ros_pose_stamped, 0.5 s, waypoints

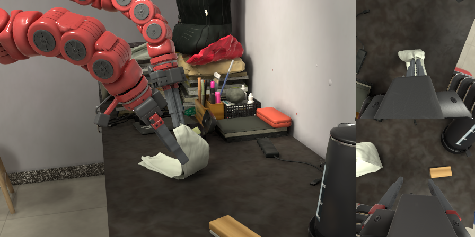R 552 -432 154, 50 7 -86, 14 -99 0, 69. L 600 -210 147, 13 -28 -95, -92 -39 -1, 3. Camera 416 -1273 474, 16 95 -28, 98 -18 -5
right_pose: {position: {x: 0.5522, y: -0.4323, z: 0.1537}, orientation: {x: -0.963, y: -0.070, z: -0.260, w: 0.019}}
right_gripper: {position: 0.0693}
left_pose: {position: {x: 0.5995, y: -0.2096, z: 0.1470}, orientation: {x: 0.822, y: -0.548, z: 0.134, w: 0.083}}
left_gripper: {position: 0.0032}

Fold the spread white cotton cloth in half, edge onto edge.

right_pose: {position: {x: 0.4998, y: -0.3540, z: 0.1425}, orientation: {x: -0.951, y: -0.111, z: -0.287, w: 0.037}}
right_gripper: {position: 0.0463}
left_pose: {position: {x: 0.6027, y: -0.1571, z: 0.1333}, orientation: {x: 0.806, y: -0.556, z: 0.205, w: 0.020}}
left_gripper: {position: 0.0018}
